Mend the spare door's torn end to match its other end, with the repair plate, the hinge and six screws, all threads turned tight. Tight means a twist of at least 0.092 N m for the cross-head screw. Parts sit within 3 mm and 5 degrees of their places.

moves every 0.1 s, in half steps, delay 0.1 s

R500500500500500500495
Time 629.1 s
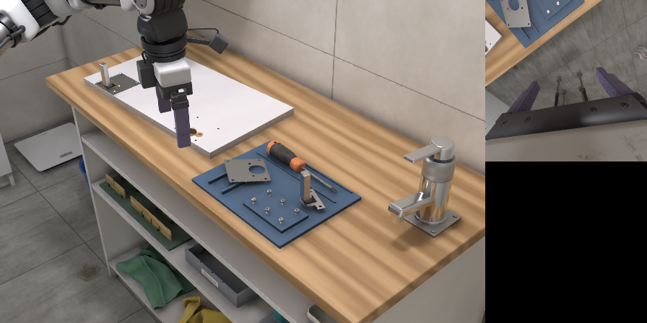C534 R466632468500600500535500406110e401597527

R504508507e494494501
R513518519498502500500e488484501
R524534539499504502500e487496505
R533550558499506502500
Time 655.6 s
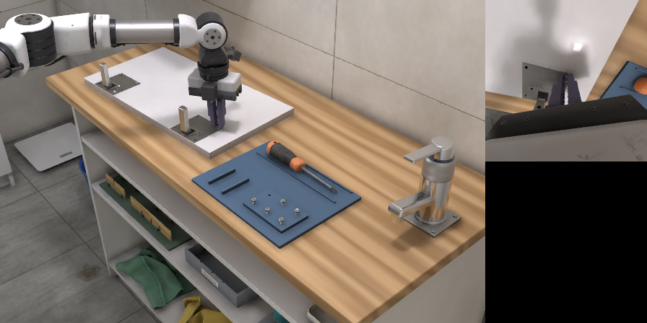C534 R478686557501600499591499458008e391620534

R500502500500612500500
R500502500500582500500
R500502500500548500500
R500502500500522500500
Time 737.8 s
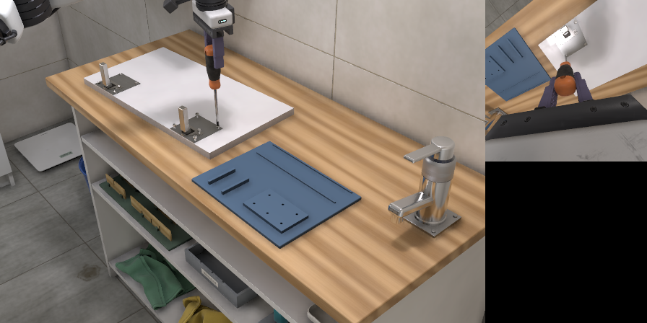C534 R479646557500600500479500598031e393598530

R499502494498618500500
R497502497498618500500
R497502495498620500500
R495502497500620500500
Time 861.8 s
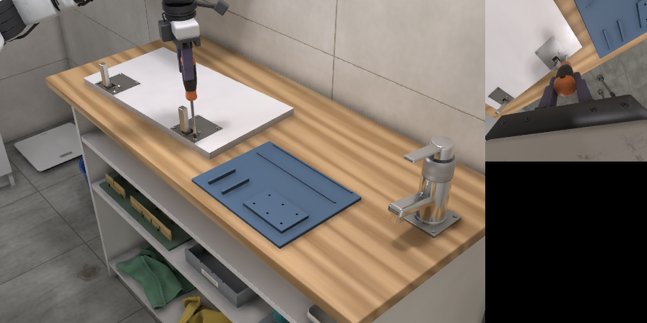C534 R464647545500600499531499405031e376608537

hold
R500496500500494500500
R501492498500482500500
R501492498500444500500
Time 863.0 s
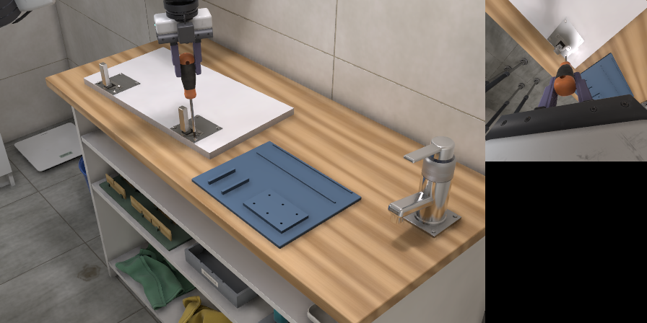C534 R465645544500600500590500543031e376599535

R504500501500384500500
R504498501500384500500
R503498503500382500500e501490496
R501500504500382500500
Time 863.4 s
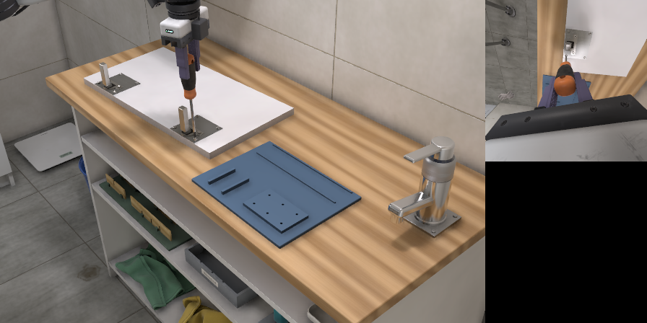C534 R466645545500600500525500597031e377595534

R499500504500384500500
R499498504500384500500
R499498504500384498500
R499500504500384500500
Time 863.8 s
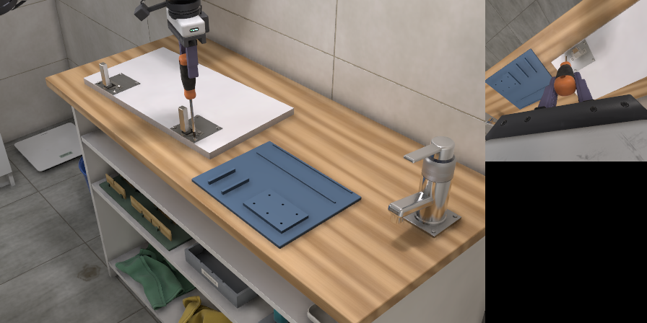C534 R466645545501600500442500582031e376592533

R499500504500384500500e501488496
R499500502498384500500e498500500
R497500503498384500500e497506503
R494500501500384500500
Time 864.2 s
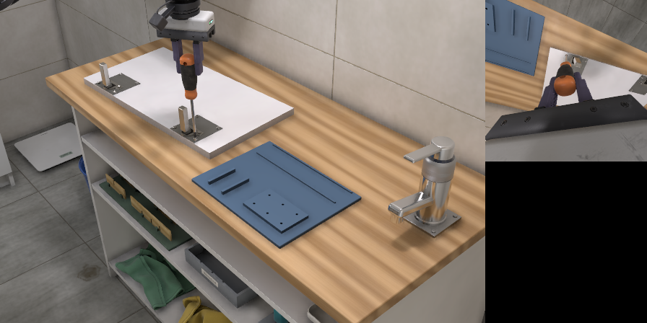C534 R466645546500600499400500509031e376591532

R496500501500392500500
R498502500500432500500
R500508500500482500500
R501508498500546500500
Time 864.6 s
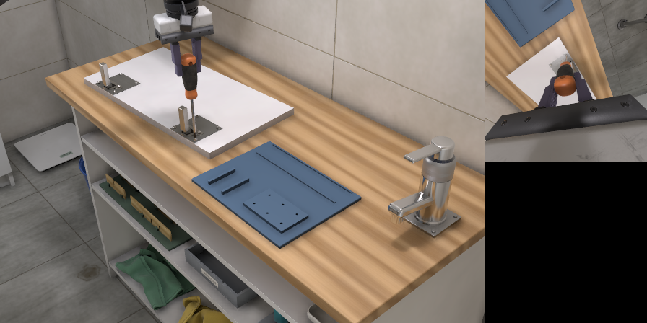C534 R465646546500600499408500460031e376588532

R504504499500594500500
R504502499500616500500
R504502499500620500500
R503502497500620500500
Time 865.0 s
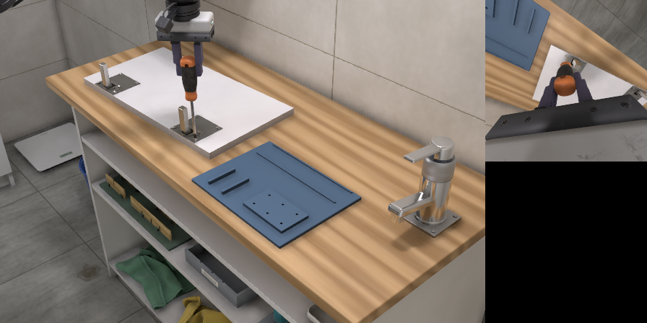C534 R466647546500600500407500536031e376593533

R501502496500618500500
R501502496500618500500
R499502496500620500500
R499502496500620500500
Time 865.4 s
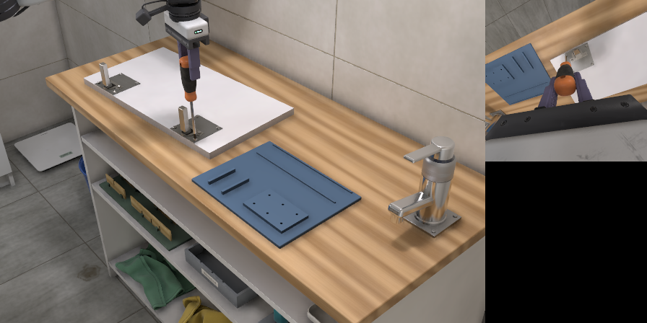C534 R466647545500600500469500595031e377597534

R497502497500618500500
R497502497500618500500
R498502499500620500500
R498502499500620500500
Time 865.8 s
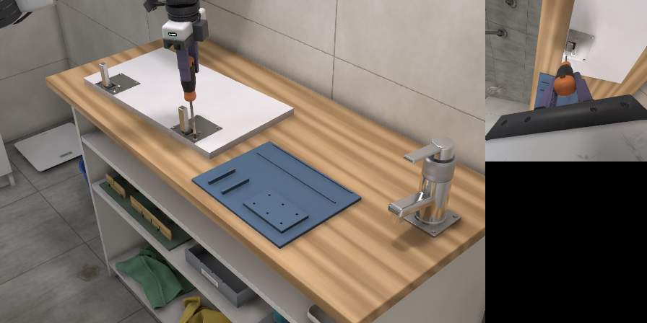C534 R466647544501600500555500584031e376601535

R496502499500618500500
R496502499502618500500
R496502501502620500500
R497502503500620502500
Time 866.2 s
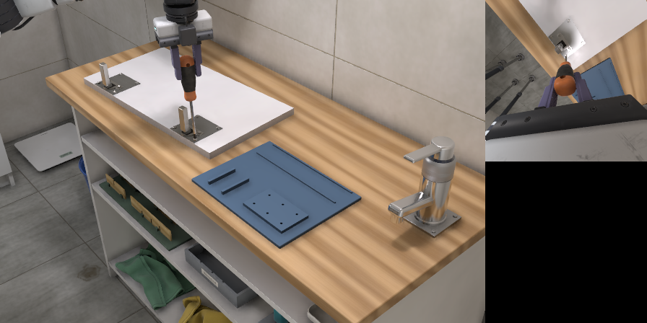C534 R465647544501600500598499521031e376603536

R497502503500618502500
R497502503502618500500
R497502503502620500500
R499502504502620500500
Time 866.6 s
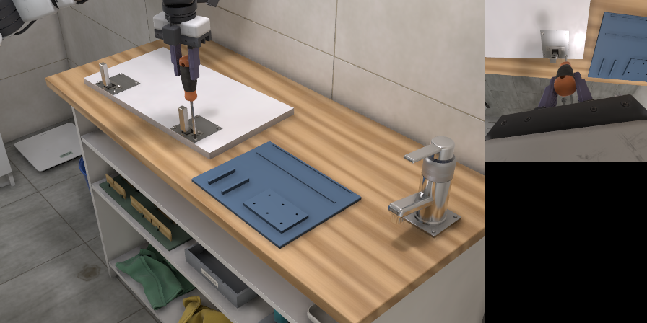C534 R464647545501600499571499429031e375606537

R501502504502612500500
R500502502502570500500
hold
R500502500500504500500
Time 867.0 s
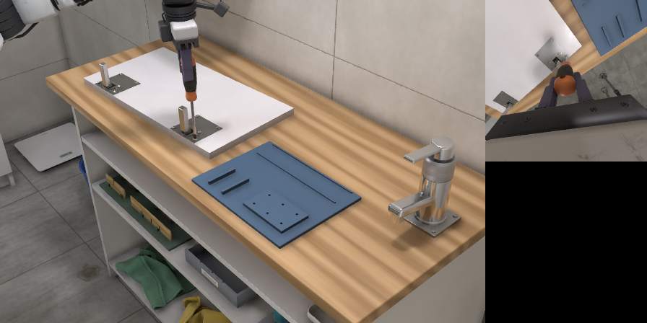C534 R464647545501600500525500403031e375607537

hold
hold
R502496500500494500500
R502492500500482500500
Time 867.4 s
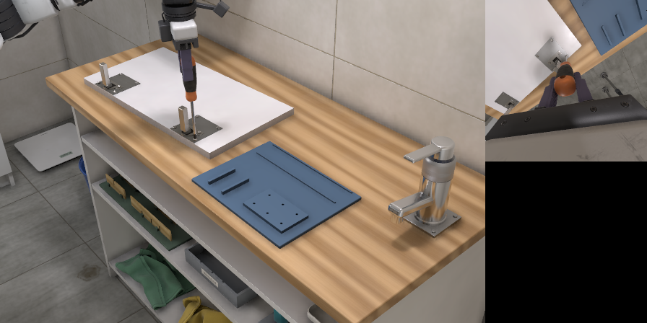C534 R464647545500600500526499403031e376607537

R501492498500446500500
R500496498500410500500
R500498498500394500500
R501500496498390500500
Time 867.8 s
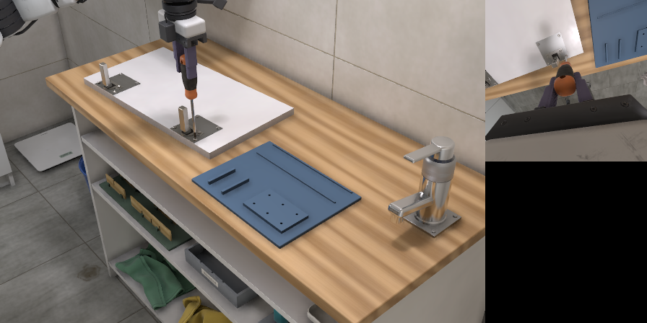C534 R464646545500600500574500433031e376605536

R503500495498390500500
R503498497500390500500
R504498499500392500500
R504500499500398500500
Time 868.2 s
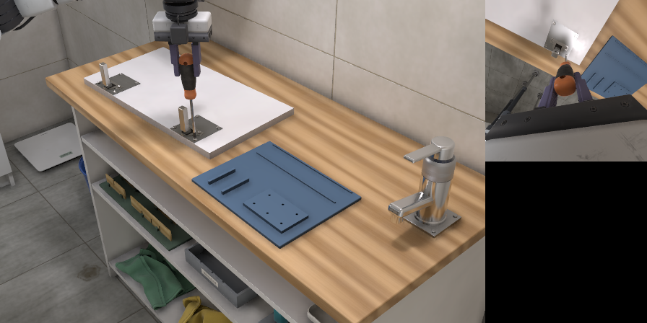C534 R465646544500600500600500508031e376602536

R502504500500436500500
R500508500500484500500
R498508500500544500500
R496504501500592500500
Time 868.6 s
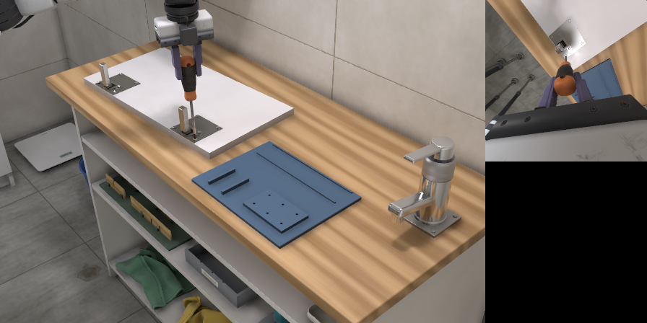C534 R465647544500600500597500522031e376602536

R497502503500612500500
R497502503500614500500
R499502502502616500500
R499502502502610500500
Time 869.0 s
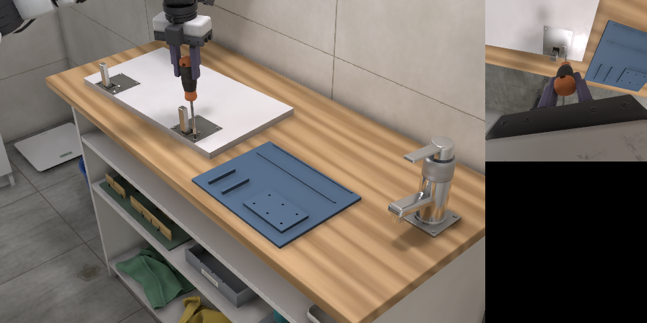C534 R464647545500600499587499451031e376605536

R499502502500582500500
R500502502500548500500
R500502502500522500500
hold
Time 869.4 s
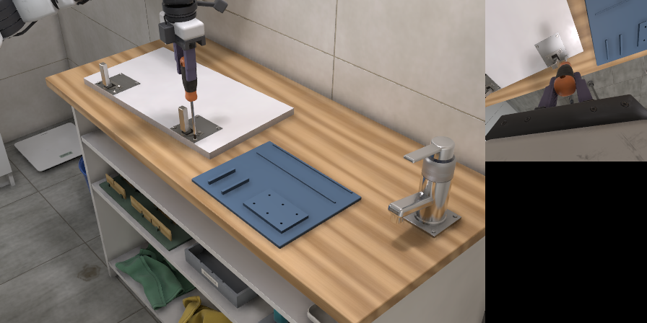C534 R464647545500600499551499414031e376606537

hold
R500498500500496500500
R502496500500492500500
R502492500502494500500
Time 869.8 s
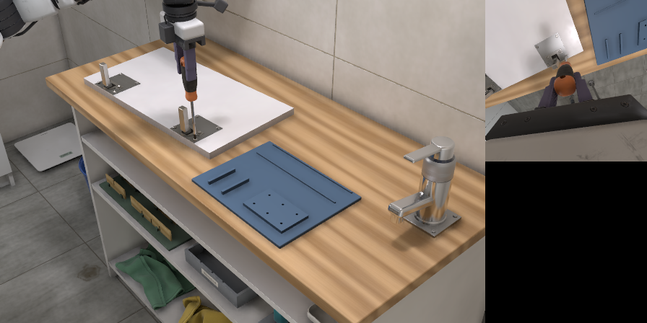C534 R464647545500600499552499415031e376606537

R502486500502496500500
R501476498500492498500
R509468494498486499500
R531468482496478499500
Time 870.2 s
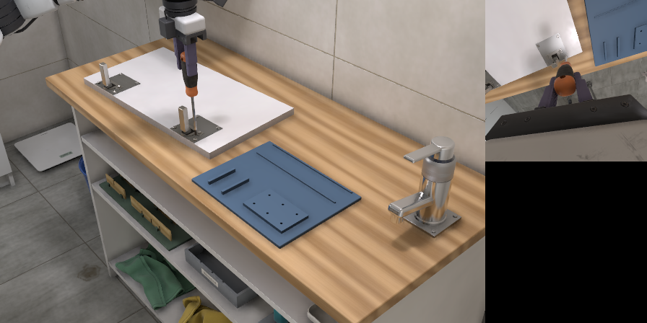C534 R465642544501600499558499419031e377604536

R555474466495470497500
R576486450495462495500
R589498443493456496500
R595504442489446497500
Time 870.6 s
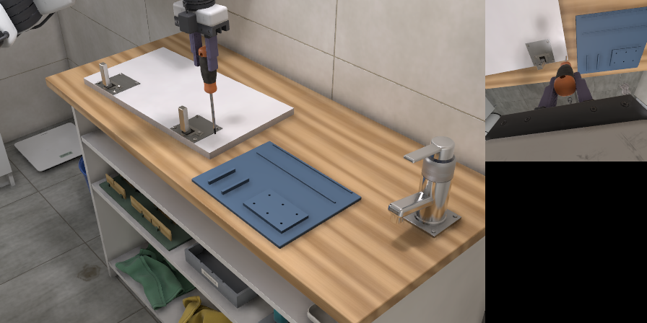C534 R480639535504600495578494438031e390602532

R595504442487438497500
R593504442487432497500
R591504445485428498500
R593506444483426498500
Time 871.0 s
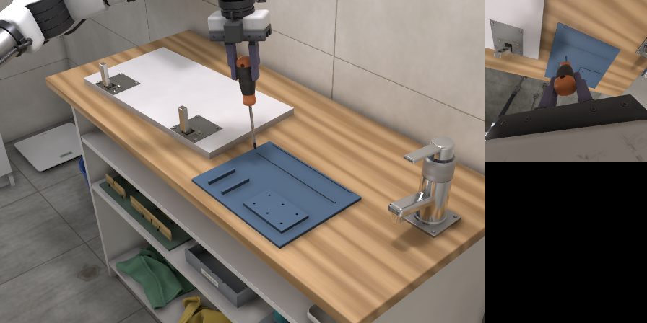C534 R501640523509599488598489483031e407602524

R594506446482428500500
R590506447482434502500
R585506450482438502500
R575510455484448502500
